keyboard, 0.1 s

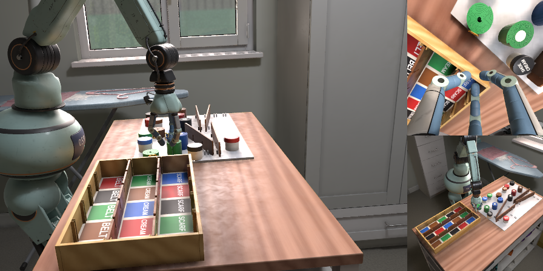R -125 372 1142, -1 100 -1, 97 1 26, 19, tips 0 -17 147, 15 9 147, -15 9 147. Base. Camera 475, -1 30 95, 100 4 0

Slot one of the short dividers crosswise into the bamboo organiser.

> d9 w23 q1
